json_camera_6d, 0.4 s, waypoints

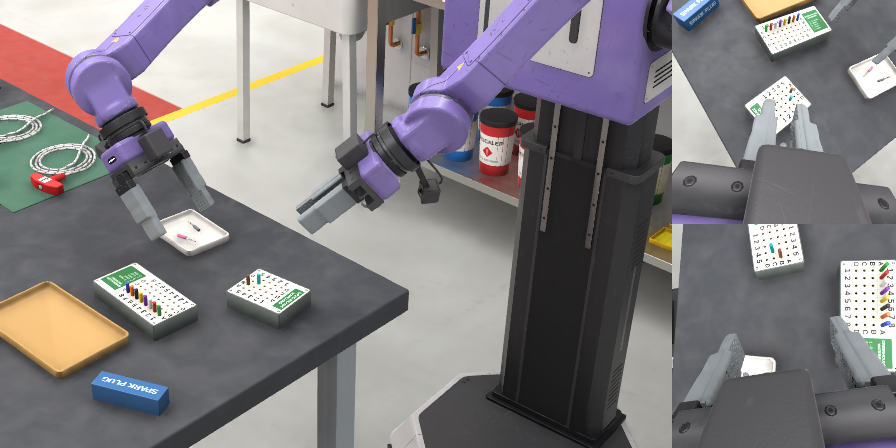R -213 -12 1523, 52 85 7, -58 41 -70, 86. L -32 -11 1423, -77 59 26, -10 -51 86, 18. Camera 1702, 1 -86 -51
{"right": {"position": [-0.213, -0.012, 1.523], "rotation": [0.628, -0.321, -0.709, -0.584, 0.409, -0.701], "gripper": 0.086}, "left": {"position": [-0.032, -0.011, 1.423], "rotation": [-0.631, -0.632, -0.451, -0.102, -0.508, 0.855], "gripper": 0.018}}

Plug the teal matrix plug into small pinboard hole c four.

{"done": true}
